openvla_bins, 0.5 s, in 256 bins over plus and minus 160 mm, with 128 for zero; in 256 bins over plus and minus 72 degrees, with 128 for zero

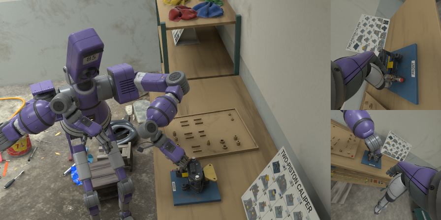R -274 140 1499, 8 83 55, 94 11 -31, 96, tips 15 -12 123, 21 106 124, 4 106 125, -13 107 122. L 67 240 1617, 38 59 71, -70 -31 64, 12, tips 16 -28 124, 15 -66 125, 7 -44 73, -10 -40 66. Base. Camera 2014, -7 -83 -55

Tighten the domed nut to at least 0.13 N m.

128 128 128 128 128 128 255 128 128 128 128 128 128 128 128 128 128 128 128 128 129 128 128 128 128 8 128 123 128 128 133 128 128 128 129 128 128 128 128 128 128
